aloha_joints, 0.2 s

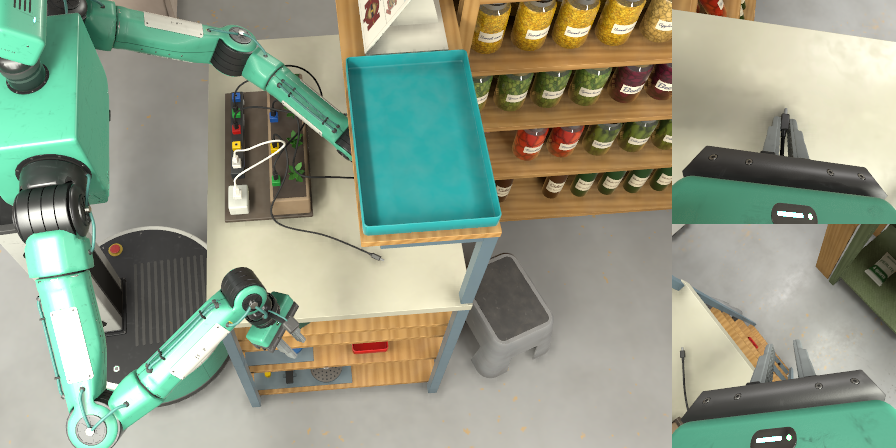R joints 2 59 0 126 39 -98 -119, 484 -477 202, 38 -27 -89, -58 -82 1, 28. L joints 63 4 -84 49 47 -54 -134, 787 -5 15, 46 -8 -88, -16 -99 1, 11. Torso joints 718. Base. Camera 512 -987 1649, 6 47 -88, 99 -15 -1
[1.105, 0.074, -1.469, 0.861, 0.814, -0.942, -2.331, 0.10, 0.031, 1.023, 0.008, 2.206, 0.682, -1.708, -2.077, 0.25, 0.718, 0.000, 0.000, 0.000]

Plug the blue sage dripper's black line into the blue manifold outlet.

[1.106, 0.078, -1.467, 0.874, 0.813, -0.946, -2.323, 0.00, 0.028, 1.024, 0.011, 2.208, 0.683, -1.708, -2.077, 0.25, 0.718, 0.000, 0.000, -0.001]
